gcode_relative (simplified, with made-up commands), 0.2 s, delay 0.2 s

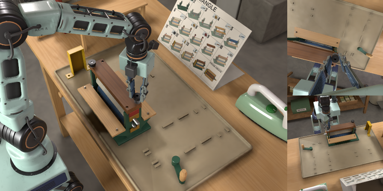R 413 -39 238, 0 0 -100, 50 -87 0, 28. Base. Camera -9 -695 1112, 37 55 -75, 83 -56 0

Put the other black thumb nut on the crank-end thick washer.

G91 G1 X0.3 Y0.1 Z-3.8 A-0.3 B-0.1 C0.0 S0.5
